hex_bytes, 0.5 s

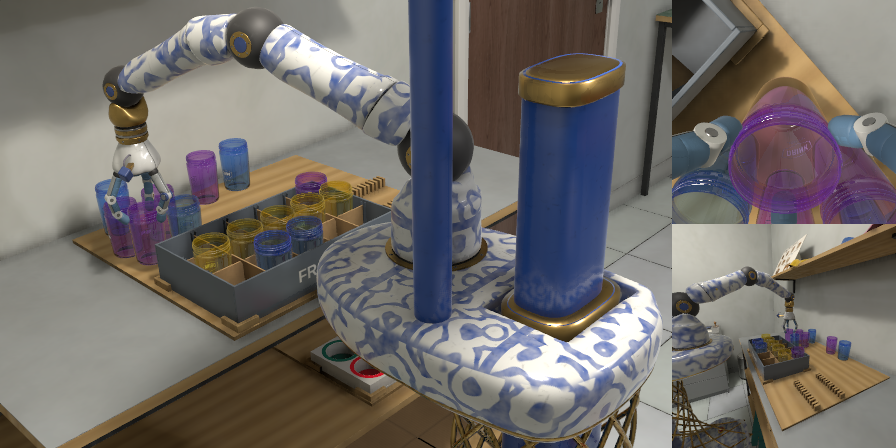R -407 675 1506, 0 100 0, -87 0 49, 61, tips 0 -38 146, 34 20 146, -33 19 146. Base. Camera 803, -2 43 90, 100 5 0

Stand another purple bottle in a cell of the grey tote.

88758333C7F480341EAC9800800800800800800800800800800800800
